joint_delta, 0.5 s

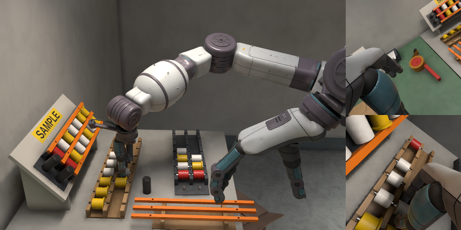R joints 135 20 -113 75 92 -92 141, 865 -90 38, 0 26 -97, 2 -97 -26, 14, tips 21 34 154, 23 82 155, 9 54 93. L joints 91 82 -16 130 88 -99 42, 520 398 335, 0 0 -100, -100 0 0, 119, tips 22 14 152, 30 -130 154, 6 -130 154. Torso joints 348. Base. Camera 654 929 726, 4 -91 -42, -100 -4 0

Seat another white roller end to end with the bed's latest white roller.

R510500495502509499498486t501507498i501493498m500500493 L496504501501501505500500 T501 B500500500
